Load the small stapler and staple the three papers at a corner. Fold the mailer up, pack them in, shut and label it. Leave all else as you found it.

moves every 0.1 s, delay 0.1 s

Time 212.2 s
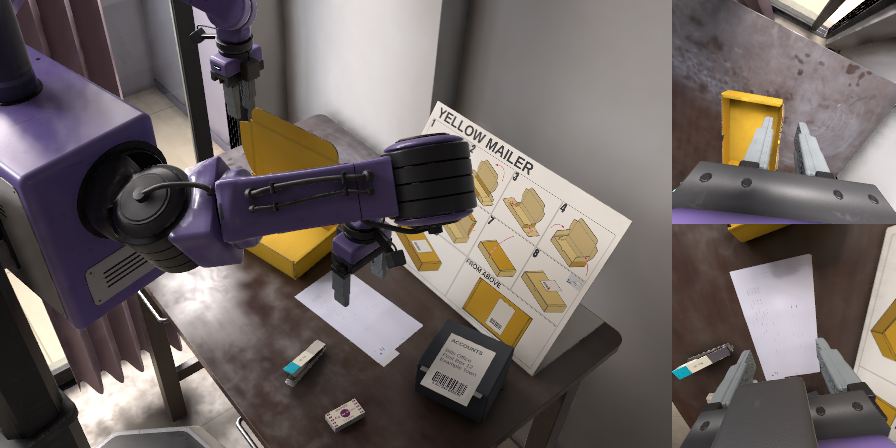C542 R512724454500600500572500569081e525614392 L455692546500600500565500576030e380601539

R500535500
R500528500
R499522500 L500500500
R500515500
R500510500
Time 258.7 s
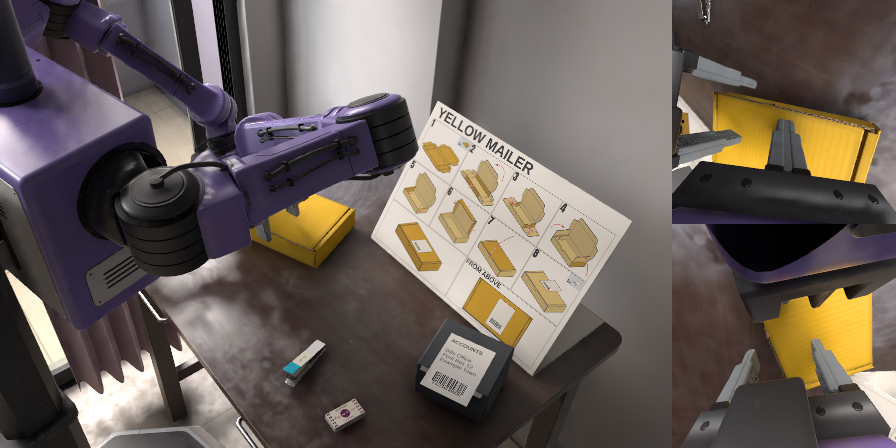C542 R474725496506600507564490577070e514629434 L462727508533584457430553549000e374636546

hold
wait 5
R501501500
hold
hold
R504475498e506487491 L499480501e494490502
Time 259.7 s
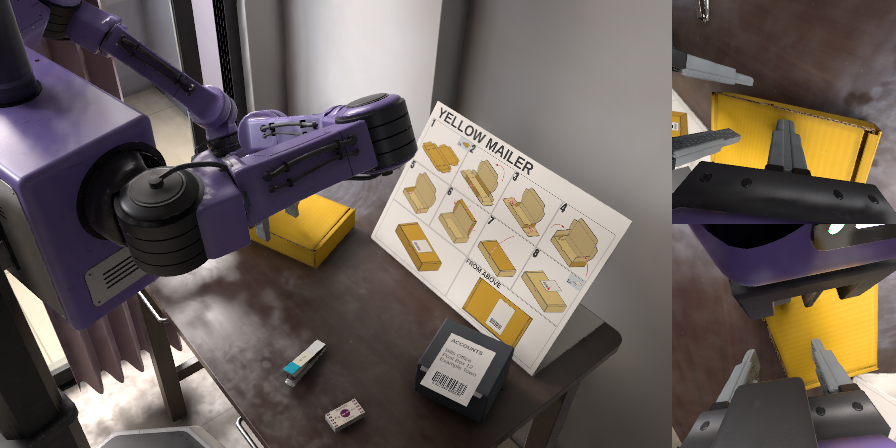C542 R474725496504600504564494577070e514629434 L462728508534584457430553549000e374636546

R509453492500500501489e511474480 L498458502501502500500e488478504
R523448477499501501500e519469462 L495448504506509498500e486470503
R536462459498501501482e524477446 L490456505512518497500e487472502
R548479447498501502500e525487433 L484471508516524496500
R554489442497501502489e523496425 L480481513517527496510
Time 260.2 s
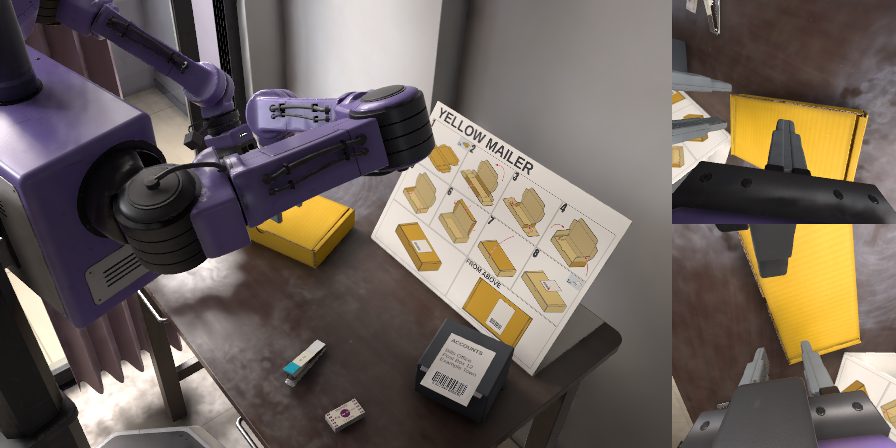C542 R480711490503600503564495576041e520621424 L460715509532586459436551557000e370629547

R555494440497501502500e517501421 L476489516517528496506
R551495443497502502500e510504424 L474493518517529497506
R536497458 L472496518516529497500
L472497518516529498507
R507500492 L472498519515530499500
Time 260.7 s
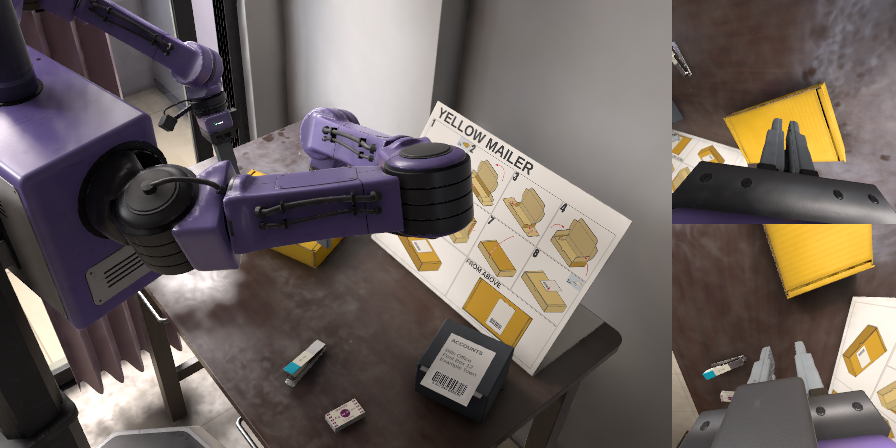C542 R502707466500600501566499575030e526621391 L449709516522593471472534590014e362623547

L473499520514530500505
L473499519514530501500
L473498518513530501506e482498499
L472498517513530502500e484499498
L472498518512531503505e484500498
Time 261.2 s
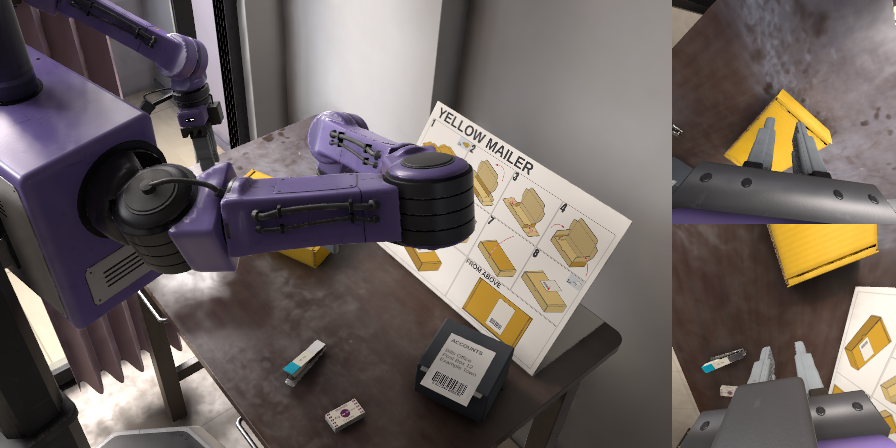C542 R503707465500600500566500575030e526621391 L439709523514597482509517598025e356621547

L472499518512531504500e484499498
L473498519511531505500e484499498
L473498518510531505500
L474498517509529506500
L482498512506521504500
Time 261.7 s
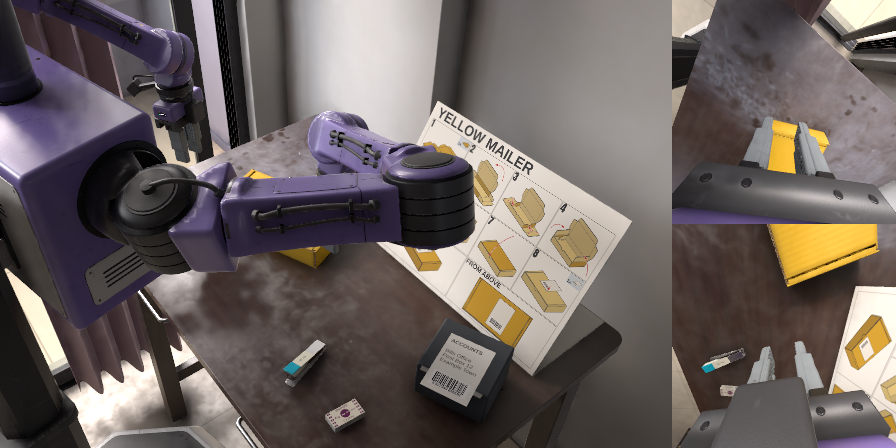C542 R503707465500600500566500575030e526621391 L428708531504600495551503586030e349621546

L490499506
hold
hold
hold
L500500500
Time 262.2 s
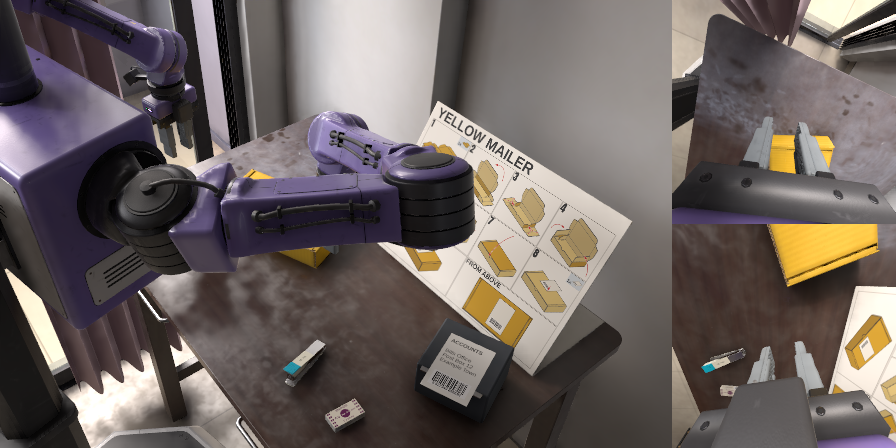C542 R503707465500600500566500575030e526621391 L423707534500600500566500575030e346621546

hold
hold
R499499499
hold
hold
R500500500 L499499499501500500500
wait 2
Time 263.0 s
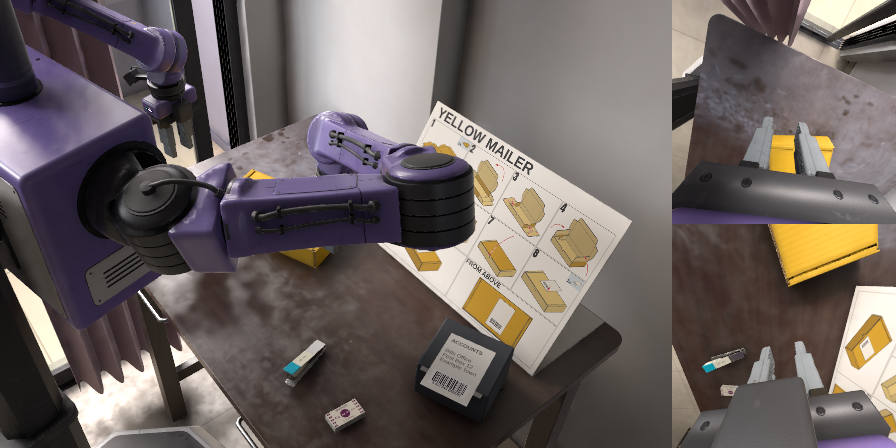C542 R502707465500600500566500575030e526621391 L423707534500600500566500575030e346621545

L500500500 B500500498
B496500489
B490500472
R500500498 B484501457
L501498497 B483501452
